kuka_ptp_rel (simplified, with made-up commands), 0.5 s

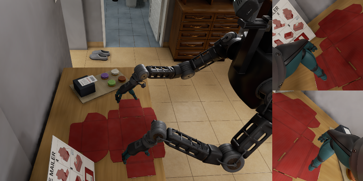R joints 37 12 -26 79 15 -79 19, 657 -158 69, -10 -2 -99, 99 6 -10, 96, tips 15 -12 123, 21 106 124, 4 106 125, -13 107 122. L joints 29 18 -16 89 15 -82 18, 629 251 71, -10 0 -100, -99 -5 10, 96, tips 15 12 123, 21 -106 124, 4 -106 125, -13 -107 122. Torso joints 280. Base. Camera 719 830 1017, -9 -75 -66, -100 8 5

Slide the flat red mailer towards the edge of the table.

R: PTP_REL {A1 2.36, A2 0.48, A3 -2.21, A4 -3.90, A5 1.96, A6 2.29, A7 0.68}
L: PTP_REL {A1 1.82, A2 -0.75, A3 -0.34, A4 -3.71, A5 -0.18, A6 1.23, A7 -0.39}
